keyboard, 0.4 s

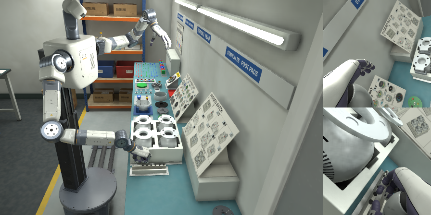R -72 877 987, 5 100 1, 96 -5 26, 5, tips 17 33 107, 18 61 108, 6 44 74, -10 41 66, -22 40 59. L -5 357 1564, 0 100 0, -81 0 59, 96, tips 15 21 118, 21 -114 119, 4 -115 121, -13 -115 117, -28 -113 96. Base. Camera 929, 2 47 88, 100 -4 0

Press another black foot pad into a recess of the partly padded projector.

R> f17 x1
